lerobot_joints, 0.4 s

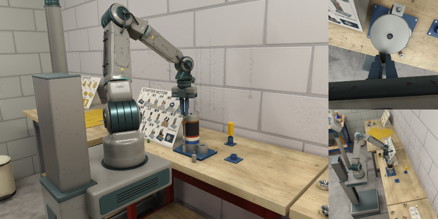R joints -67 26 -67 120 31 53 140, 456 86 208, 0 0 -100, 39 -92 0, 9. Torso joints 580. Base. Camera -403 -743 500, 65 73 -22, 74 -67 -3
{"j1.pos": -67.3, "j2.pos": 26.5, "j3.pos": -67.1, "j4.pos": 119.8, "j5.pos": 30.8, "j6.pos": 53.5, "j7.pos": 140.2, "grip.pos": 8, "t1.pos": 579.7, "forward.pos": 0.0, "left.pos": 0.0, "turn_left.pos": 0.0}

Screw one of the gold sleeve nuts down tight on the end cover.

{"j1.pos": -67.3, "j2.pos": 26.5, "j3.pos": -67.2, "j4.pos": 119.8, "j5.pos": 30.9, "j6.pos": 53.5, "j7.pos": 140.6, "grip.pos": 22, "t1.pos": 579.7, "forward.pos": 0.0, "left.pos": 0.0, "turn_left.pos": 0.0}
